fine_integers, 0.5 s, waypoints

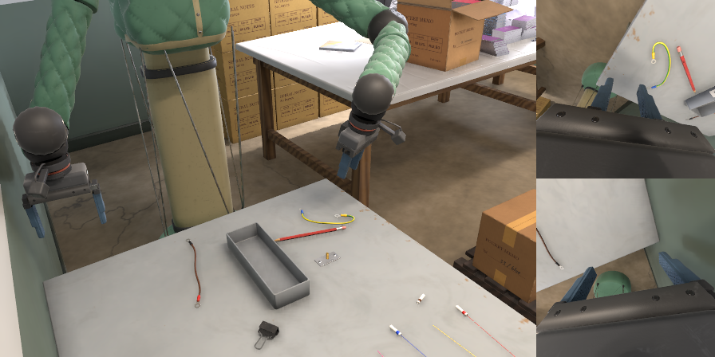R 804 -375 936, 0 0 -100, 0 -100 0, 110. L 789 257 904, -24 -15 -96, 53 -85 0, 43. Camera 1691 -212 1473, -83 24 -50, 32 95 -7
80398,-37523,93588,31394,-9,-39,11000,78869,25733,90371,29188,8344,-4137,4256

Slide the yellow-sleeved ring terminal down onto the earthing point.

80350,-37550,93570,31403,-16,-19,11000,83465,22737,85277,24926,13541,-6378,2038
